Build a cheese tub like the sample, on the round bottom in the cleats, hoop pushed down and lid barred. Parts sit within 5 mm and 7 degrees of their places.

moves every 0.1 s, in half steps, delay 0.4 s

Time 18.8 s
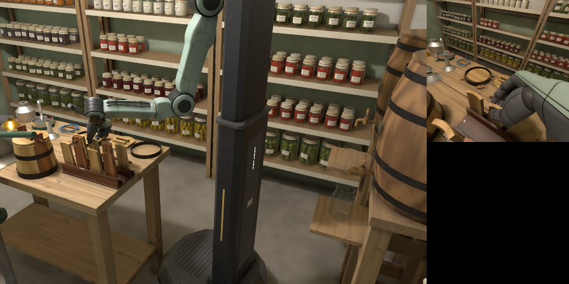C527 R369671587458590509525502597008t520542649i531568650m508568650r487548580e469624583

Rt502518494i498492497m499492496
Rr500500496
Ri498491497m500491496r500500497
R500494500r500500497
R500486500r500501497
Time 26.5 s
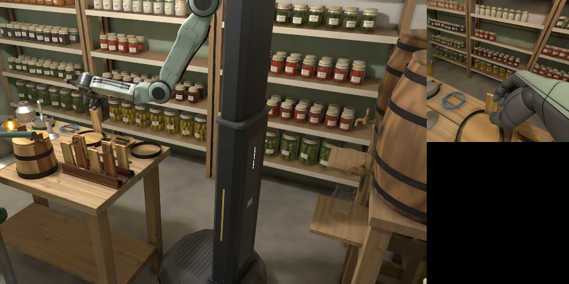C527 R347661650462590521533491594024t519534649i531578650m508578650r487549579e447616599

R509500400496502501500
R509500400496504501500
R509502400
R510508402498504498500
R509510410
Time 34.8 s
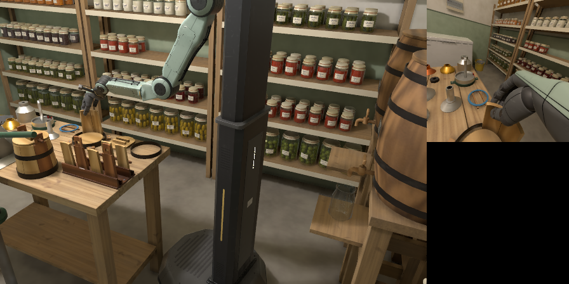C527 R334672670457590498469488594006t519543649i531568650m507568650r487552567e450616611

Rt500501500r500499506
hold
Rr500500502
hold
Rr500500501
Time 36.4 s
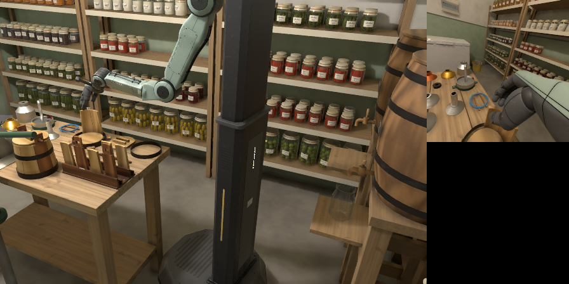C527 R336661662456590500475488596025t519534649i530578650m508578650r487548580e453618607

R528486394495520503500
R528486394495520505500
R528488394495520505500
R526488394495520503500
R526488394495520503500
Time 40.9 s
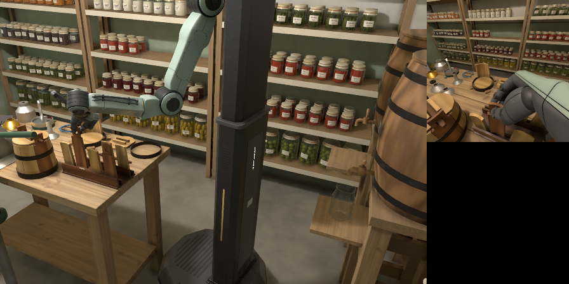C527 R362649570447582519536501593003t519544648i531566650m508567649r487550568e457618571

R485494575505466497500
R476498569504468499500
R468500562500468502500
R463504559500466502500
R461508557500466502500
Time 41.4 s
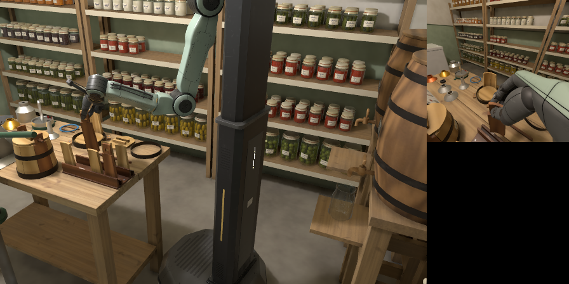C527 R364644592448585510510495599003t519544648i531566650m508567649r487552567e470624583

R459506556499466504500
R459508558497466505500
R461508557499466504500
R462508559499466504500
R462508563498466502500
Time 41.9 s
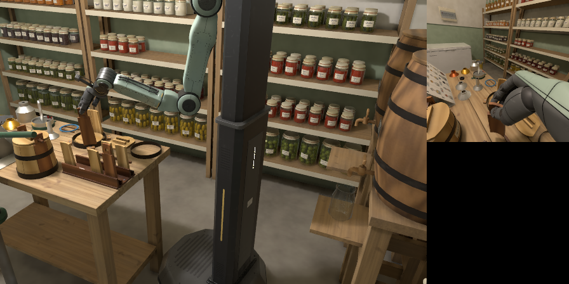C527 R355645608448585493478494597003t519544648i531566650m508567649r487552567e476626590

R463508565498466502500i498490496
R463508567499464504500
R466508569499464504500
R466508571498466502500
R468512572498466502500
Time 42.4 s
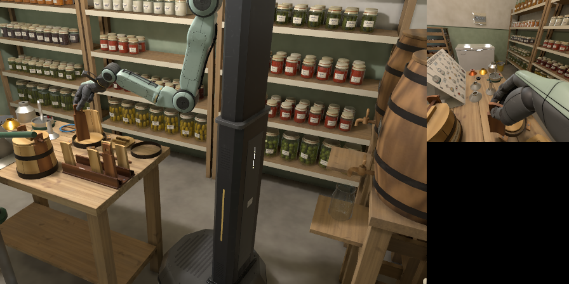C527 R344647624452584475448495585003t519544648i531566650m508567649r487552567e473625596

R469514574498466502500
R472516569498468502500
R473514565498470502500
R480512549498476500500
R487508534500484500500
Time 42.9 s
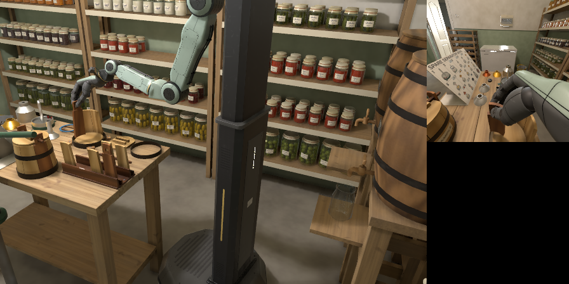C527 R336650642461583459422494563003t519544648i531565650m508567649r487552567e461621608

R495504515
hold
hold
R500500500
hold
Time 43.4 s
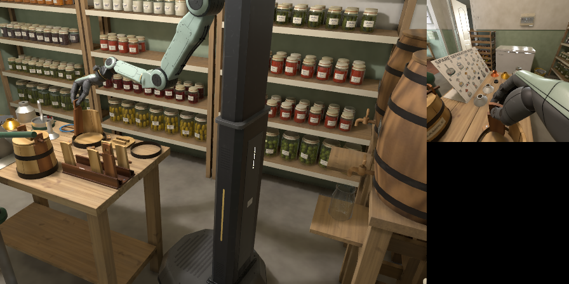C527 R331653656471582450410494544003t519544648i531565650m508567649r487552567e447610624

hold
R497502503500496500500
R491504506500490498500
R488508509500488498500
R484510512500486498500
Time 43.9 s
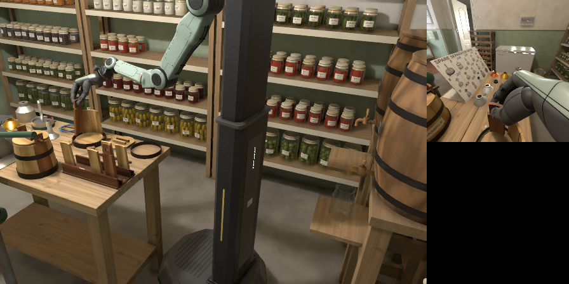C527 R331653656471582451410494544003t519544648i531565650m508567649r487552567e447610625

R484510512499486496500
R486506509499486496500
R491506506
R493506506500496500500
R495506503500500502500
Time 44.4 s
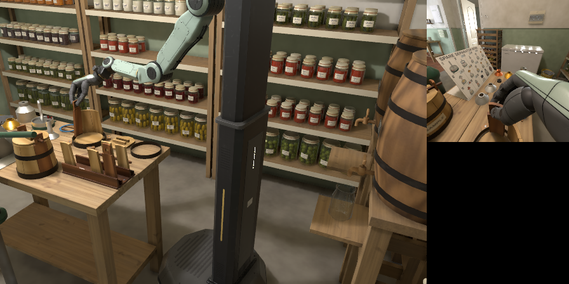C527 R328655658477582448406496535003t519544648i531565650m508567649r487552567e441605630

R491502506501504504500i497489496
R493504504501506504500
R495504503503506503500
R498510502502508502500
R500512502502510500500
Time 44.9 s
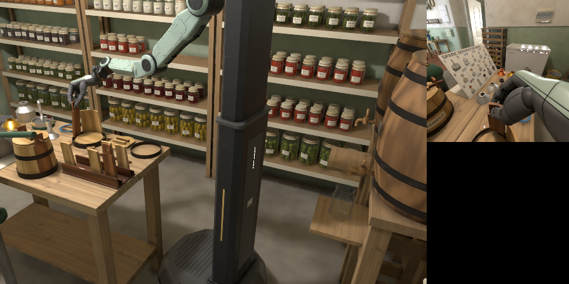C527 R325657660480582446405497530003t519544648i531565650m508567649r487552567e434597635

R503514503502512500500
R503514505500512500500
R503512503500508500500
R500508502
R500506500
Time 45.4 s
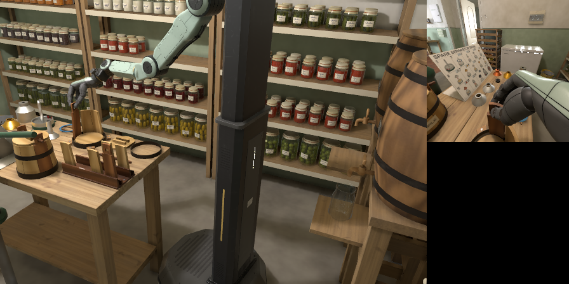C527 R324660661475583449407495537003t519544648i531565650m508567649r487552567e436599634

hold
hold
Rt501509497i499494497m500496498
Rt500501500i500499500m500499500
Rt500499500i500501500m500501500
hold
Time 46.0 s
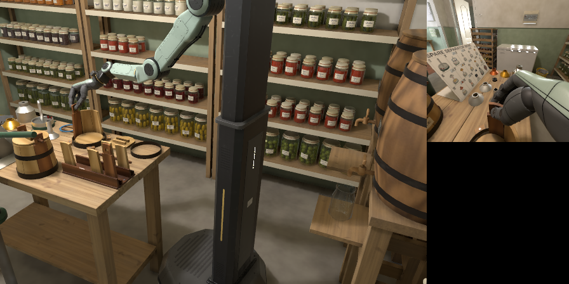C527 R325662662473583451409495541003t519544648i531565650m508567649r487552567e437601632

Ri500501500m500501500
Rt500499500i500501500m500501500
Rt500496500i500505500m500505500
Rt500494500i500507500m500506500r500498505
Rt500496500r500496508
Rt500499500i500503500r500497508
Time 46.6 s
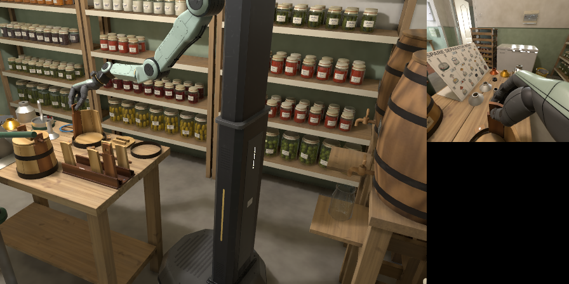C527 R325662661473583451409495541007t519542649i531567650m508568650r487552567e438601632

Rr500499507
hold
Rr500500503
hold
hold
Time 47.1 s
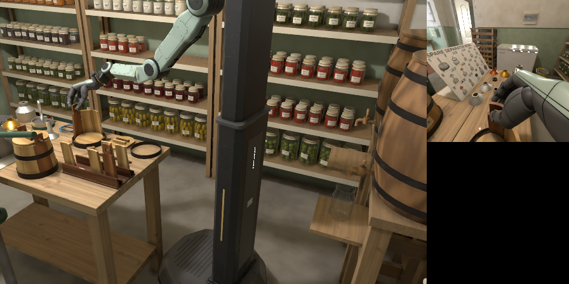C527 R325662661473583451409495541018t519537649i531574650m508574650r487548575e437601632

R500490500t500498500i500502500m500502500
R500478500t500497500i500504500m500504500
R502462500
R505450495
R513446483504494501500
R525450464509484502500
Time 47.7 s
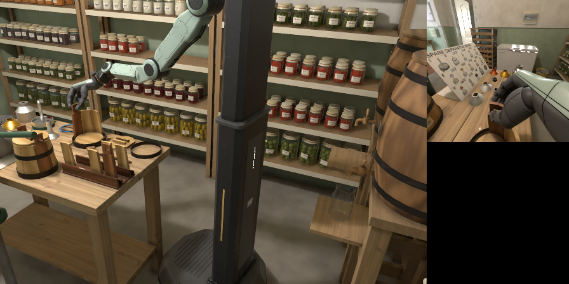C527 R325662661473583450409495541019t519537649i531575650m508575650r487548579e438601632

R541460444513476503500
R551470432516470507500
R556480425516468507500
R557488424515466505500
R557498424515466505500
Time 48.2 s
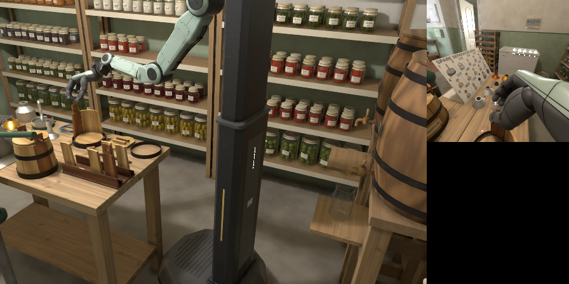C527 R328649658475584452407493536025t519535649i531578650m508578650r487548579e442606628

R557504424515466505500
R558508426515466505500
R558510426513466505500
R560512426513464503500
R560514426513464503500
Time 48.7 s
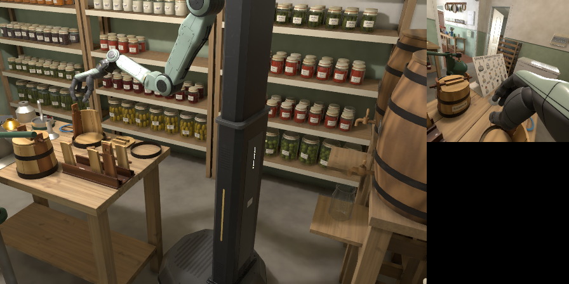C527 R343644638482590461402483507025t519535649i531578650m508578650r487548579e454616617

R558516426513466503500
R558518428513466503500
R558518428513464501500
R561520430511464502500
R561520430511464502500
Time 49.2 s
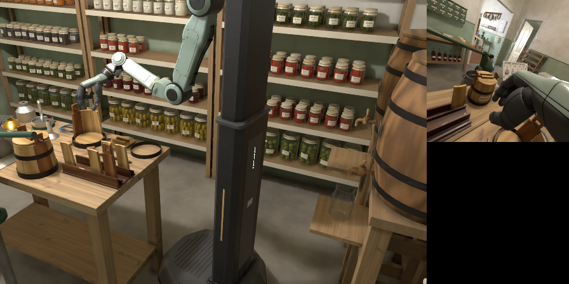C527 R360647618489595470406480473025t519535649i531578650m508578650r487548579e465622608

R561520430511466502500
R561522430511466502500
R563524431510464500500
R563526433510464500500
R562526434510466500500
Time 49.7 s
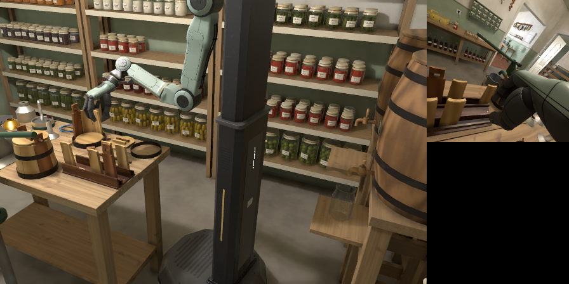C527 R376652599494598480420483442025t519535649i531578650m508579650r487548579e477626599

R562528436510466500500
R559528440510468500500
R545524454506476501500
R531516471504484499500
R514508487
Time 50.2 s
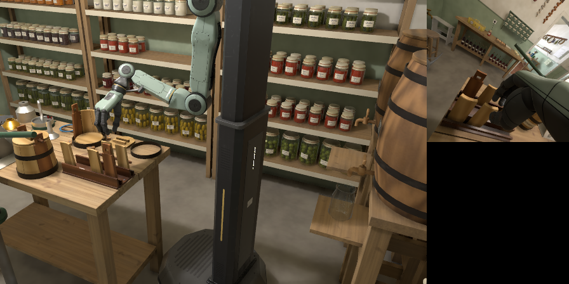C527 R394658581497599490443490418025t519535649i531578650m508579650r487548579e488627593

hold
R500500500
hold
R500502500
R502514500
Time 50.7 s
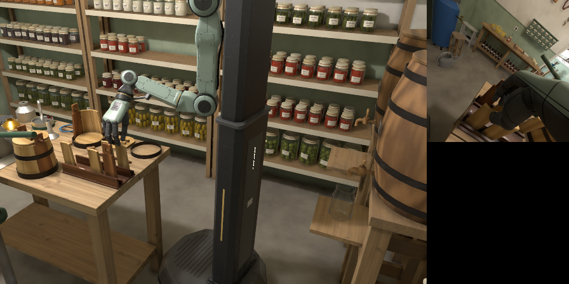C527 R404664571499600496460496408025t519535649i531578650m508579650r487548579e495627592

R502526502500502502500t501503500i500498500m500498500
R502530502t501506500i500494500m500495500
R502528500
R500518500t500505500i500494500m500495500
Rt500504500i500494500m500495500
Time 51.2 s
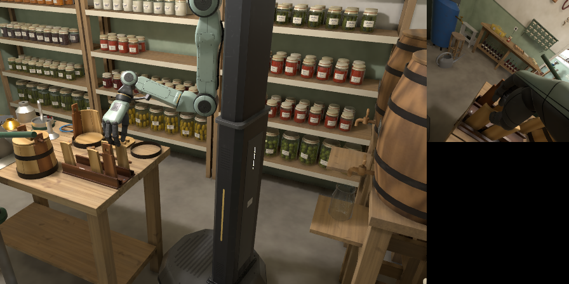C527 R405665571499600496460496408025t519535649i531578650m508579650r487548579e496627592

Rt500504500i500494500m500495500
Rt500504500i500494500m500495500
Rt500502499i500498499m500499499
Rt501508497i499496498m500497498r500500499
Rt501515495i498493497m500495497r500500496
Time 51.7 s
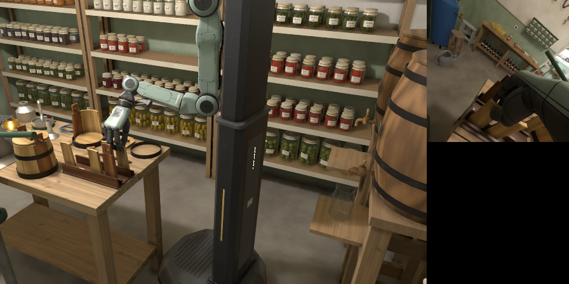C527 R405671571498600496459496409010t520542649i531570650m508572650r487548579e498627592

Rt502519494i498491497m500492497
Rr500500496
Rm499492496r500500497
Ri498490496r500500497
R500498500r500501497
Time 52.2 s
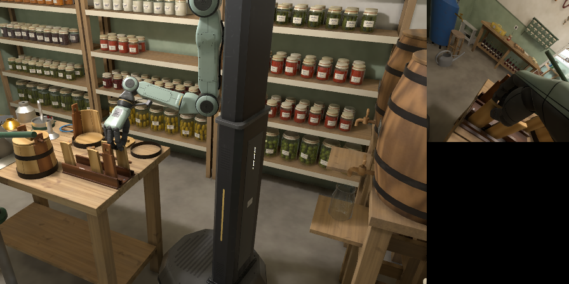C527 R405671571498600496459496409007t520543648i531568650m508569650r487549578e498627592

R500492500
R500482500i498491497r500501497
R500462502
R500444508r500501497
R498446529500506500500
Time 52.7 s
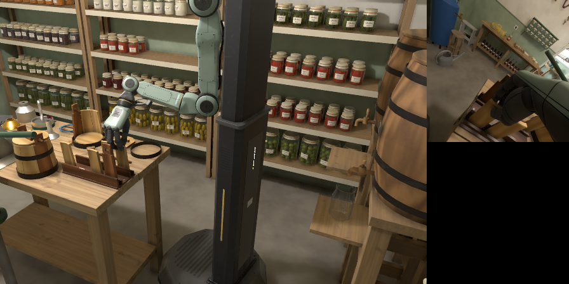C527 R405671571498600496459496409005t520544649i531567650m508569649r487549572e498627592

R495460552502512500500
R488480576502518500500m500493497r500501499
R479496592502522502500
R467502595502524502500
R456504593502524502500
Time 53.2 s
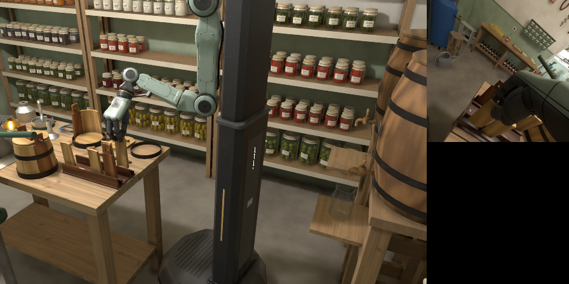C527 R405660574497600496458495409005t520544649i531568650m508569649r487550568e496627592

R447504589502524502500
R443504586502524502500
R440504582502522502500
R439504580502522502500
R435504579502524502500
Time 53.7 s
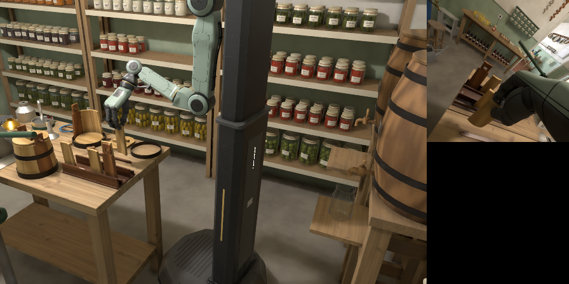C527 R397658597496600497441495420005t520544649i531567650m508569649r487551567e489627594

R435506579500524502500
R435506579500522502500
R435506577500522500500
R433506578500522500500
R433506578500522500500
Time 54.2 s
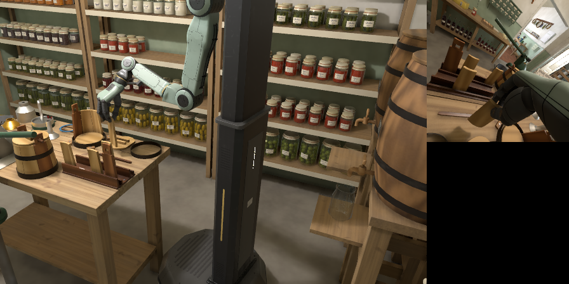C527 R381659620494600499425495435005t520544649i531567650m508569649r487551567e475625603

R434508575500522498500
R437508571500522498500
R452506555502516500500
R471504535502510500500
R485502515
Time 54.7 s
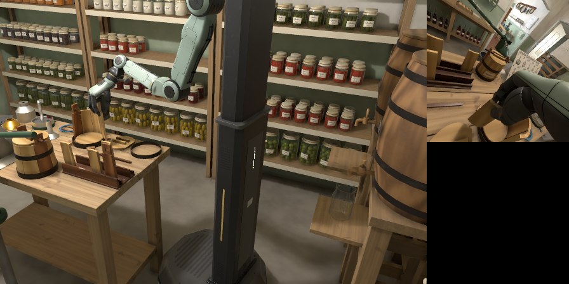C527 R363660642495600498413495452005t520544649i531567650m508569649r487551567e460619614

hold
hold
R500500500500502502500
hold
R503502503500502500500
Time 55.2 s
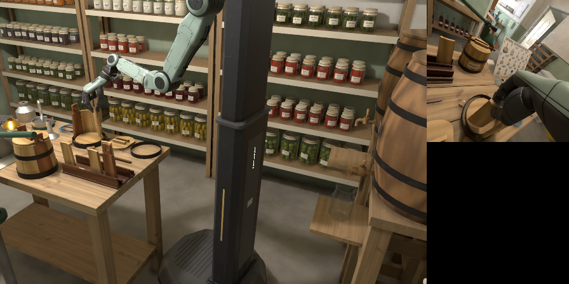C527 R352662655497600498407496463005t520544649i531567650m508569649r487551567e450613622

R506506507500506500500
R506510511500512498500
R509512514500514498500
R509512514500512498500
R509512512500510498500
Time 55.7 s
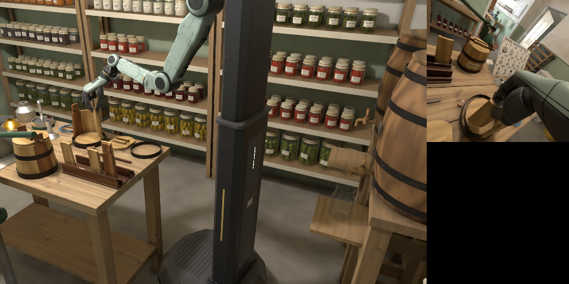C527 R352662655496600499407496464005t520544649i531567650m508569649r487551567e451613622

R506510509502508498500
R505506505501502496500
R503504503503498495500
R503504503503496495500
R502508502501496496500
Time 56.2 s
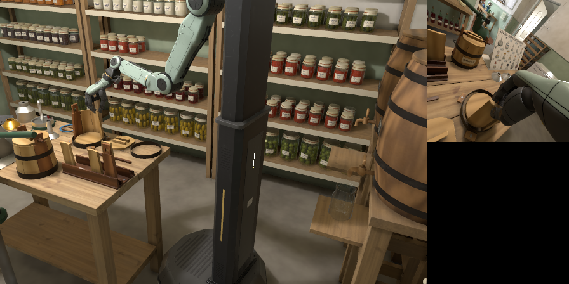C527 R354665658498600498403497475005t520544649i531567650m508569649r487551567e453615621

R502510502502494500500
R500514502502492502500
R499514504500490500500
R499512504500490500500
R499512504500494502500
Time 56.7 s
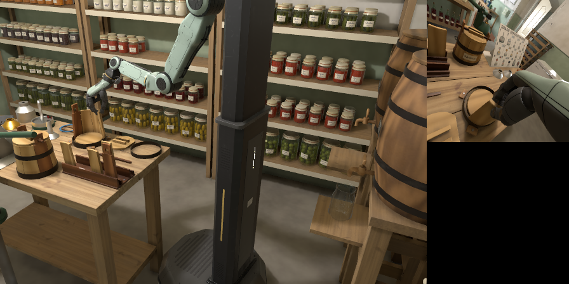C527 R356667660502600500403501474005t520543649i531567650m508569649r487551567e452614622

R500508502
hold
R502502500
hold
hold
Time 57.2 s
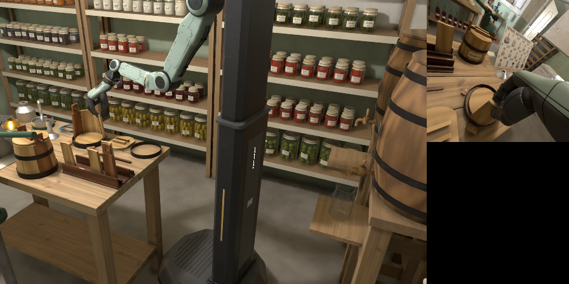C527 R355671661501600501406501466005t520543649i531567650m508569649r487551567e451613624

R500502500498500500500t502509497i499495498m500496498
Rt501500500i500499500m500499500
Rt500499500i500501500m500501500
Ri500501500
Rt500500499i500501500m500501500
Rt500499500i500501500m500502500
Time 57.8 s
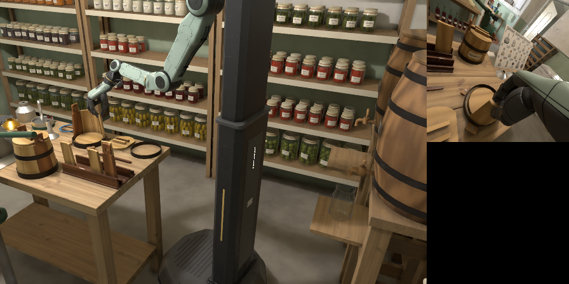C527 R355671661500600500406500466006t520543649i531567650m508569649r487551567e451613624

Rt500496500i500505500m500505500
Rt500496500
Rt500498500i500505500m500502500r500499503
Ri500502500r500497507
Rr500497508
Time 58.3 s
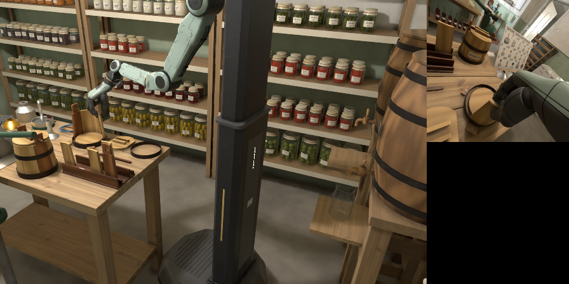C527 R355672661500600500406500466010t520541648i531569650m509571650r487551567e451613624

Rr500498507
Rr500500505
Rr500500504
hold
R500494500t500497500i500503499m500503500
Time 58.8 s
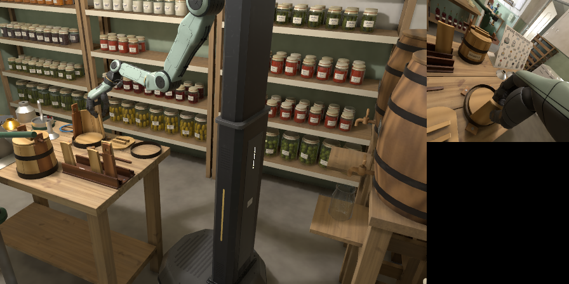C527 R355672661500600500406500466018t520538649i531575650m508574650r487549574e451613624

R500486500t500496500m500504500
R501474496i500503500
R506460489500498502500
R512458469502494502500
R523466444503488503500
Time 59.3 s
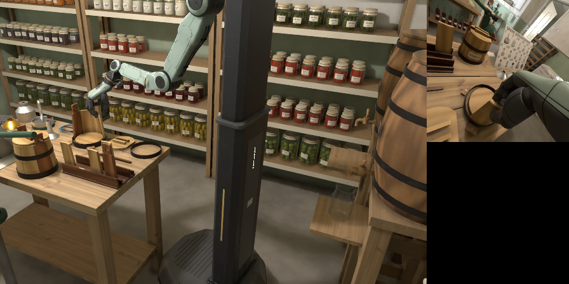C527 R355671661500600500406500466019t520537649i531575650m509575650r487548579e451613624

R530472422501482506500
R536478409501480506500
R539482404503480505500
R538484402501480506500
R538484400501478506500
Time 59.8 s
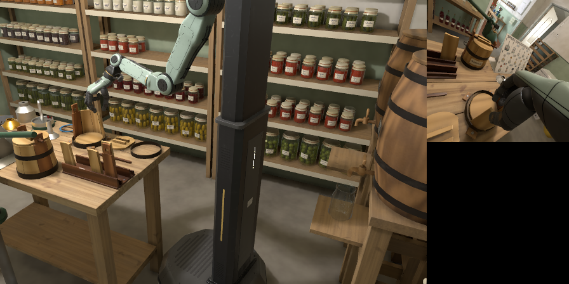C527 R358662654498600502408498462025t519534649i531578650m509578650r487548579e455616620

R536484402501478506500
R536484402501478504500
R536484402501478504500
R536484402501480504500
R536484402501480504500
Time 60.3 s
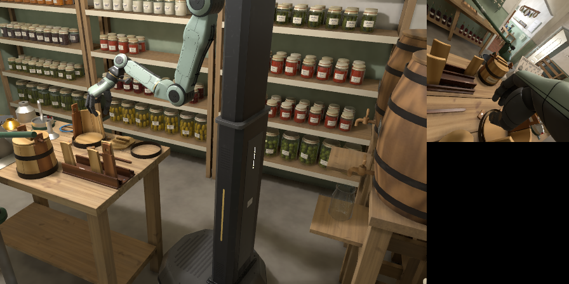C527 R368656628491599504417494445025t519534649i531578650m509578650r487548579e468623606

R536486402501478504500
R537488404500478502500
R537490404500480502500
R534492403500480502500
R534496403500478500500
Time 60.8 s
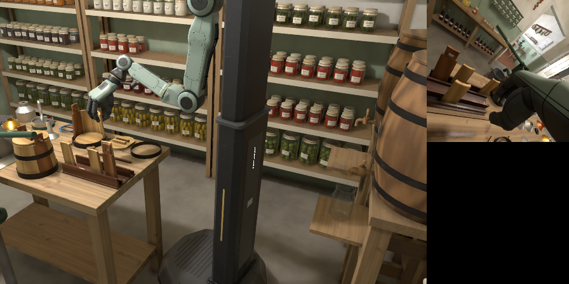C527 R378651601485599504429492430025t519534649i531578650m509578650r487548579e480626597

R535500405500478500500
R535506407502480502500
R534514409502480502500
R529516424500484500500
R521514446500488500500
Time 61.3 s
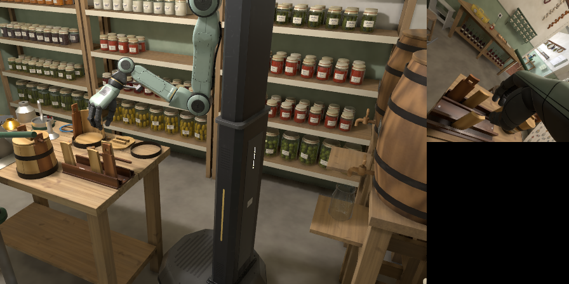C527 R388649574483598503445493417025t519534649i531578650m509578650r487548579e489627593

R510510471500492500500
R502504489
hold
R500500500
hold
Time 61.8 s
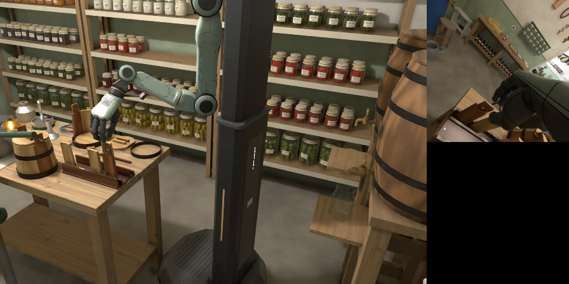C527 R396652553482598504459496409025t519534649i531578650m509578650r487548579e494627592

R500504500
R500512500498498498500
R502522502
R502530502500498500500
R502530500t500504500i500496500m500497500
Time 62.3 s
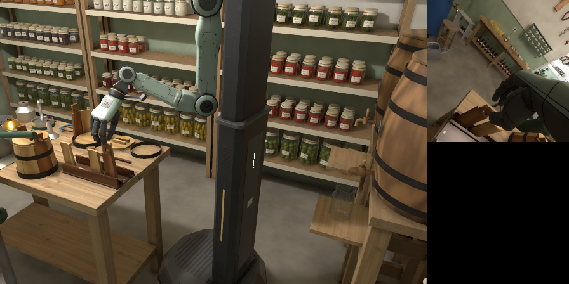C527 R397652552481598503460495408025t519534649i531578650m509578650r487548579e494627592

R500524500t500506500i500495500m500495500
R500514500i500494500
Rt500505500i500494500m500495500
Rt500504500i500494500m500495500
Rt500504500i500494500m500495500
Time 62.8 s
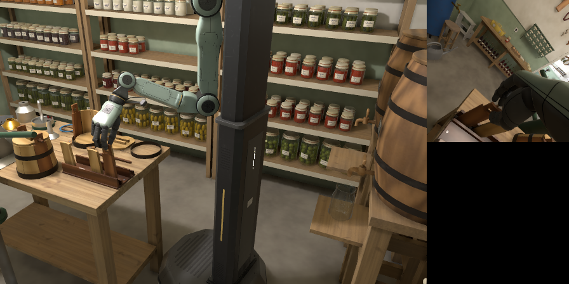C527 R397659552482598502461495408022t520536649i531576650m509577650r487548579e496627593

Rt500504500i500494500m500495500
Rt500500499i499499500m500495500
Rt500504499i499497499m499499499
Rt501512496i499495497m499497497r500501497
Rt502519494i498492497m499495497r500500496
